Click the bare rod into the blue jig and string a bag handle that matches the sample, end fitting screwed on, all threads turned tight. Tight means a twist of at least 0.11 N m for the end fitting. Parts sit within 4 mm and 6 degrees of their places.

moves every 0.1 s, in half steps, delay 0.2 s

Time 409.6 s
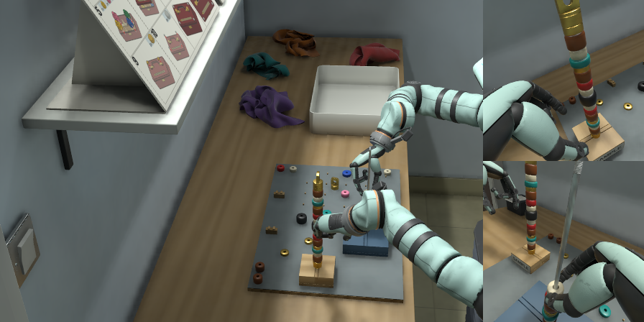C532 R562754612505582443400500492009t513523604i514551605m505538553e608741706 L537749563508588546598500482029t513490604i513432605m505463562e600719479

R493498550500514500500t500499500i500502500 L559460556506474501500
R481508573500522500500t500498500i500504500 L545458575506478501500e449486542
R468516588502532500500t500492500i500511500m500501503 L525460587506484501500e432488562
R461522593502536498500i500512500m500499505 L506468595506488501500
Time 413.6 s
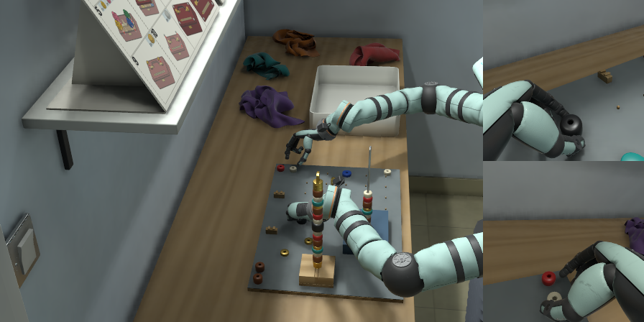C532 R521779690455582464437500578025t513514604i513564605m505537562e625748719 L523785628511582556598500482016t513481605i513442606m505463562e571748530

L506472499500498500500t500494498i501506498m500500499
L510446500500494500500t501490498i501510497m500500497
L518420501500492498500t501489497
R502496500 L526402499499490496500t501489498i501510497m500500497
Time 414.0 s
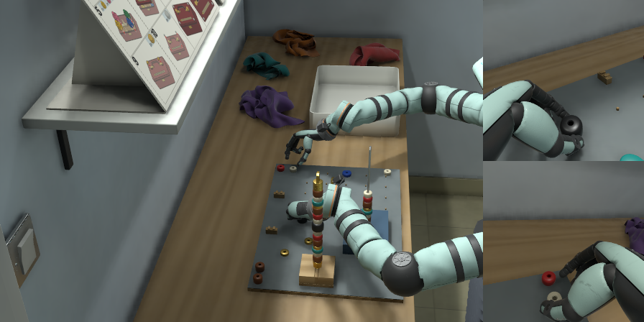C532 R521779690455582464437500578025t513514604i513564605m505537562e625748719 L523781628510582556599500483014t512480604i513444605m505463562e570746530

L529394494498492498500i502511497m500500497e493434497
L531394490498494498500e497432494
L529394482500498498500m500500497e501436485
L530396476
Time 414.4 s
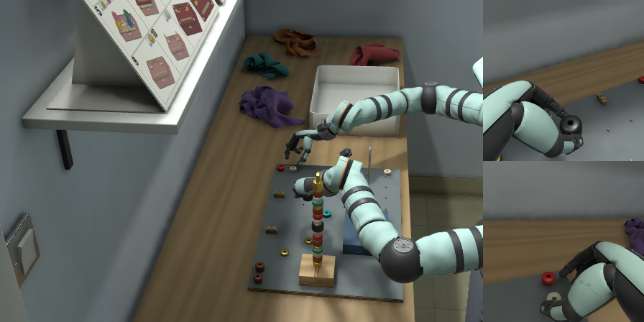C532 R521779690455582464437500578025t513514604i513564605m505537562e625748719 L528764628508582556599499489013t513479604i513445605m505463559e569736529

L533398469500504498500
L536400463500506498500t502489497m500500498
L541404458500510498500
L545408457500514498500
